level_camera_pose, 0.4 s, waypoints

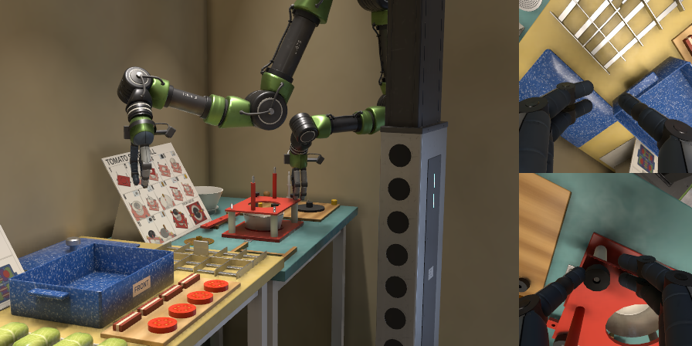R 124 427 2211, -1 100 1, 16 1 -99, 34, tips 0 -30 145, 12 22 146, -12 21 146. L -284 282 1649, 0 100 0, 36 0 -93, 27, tips 0 23 145, 12 -21 147, -12 -21 147. Base. Camera 536, 0 16 99, 100 0 0
R531607803499600501516501401034t500500500i500500500m500500500 L429571662500600500536500407027t500500500i500500500m500500500 B500500500

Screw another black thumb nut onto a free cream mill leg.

R533607795500600500516500401023t500513498i500501500 L429570662500600500536500407027t500500501
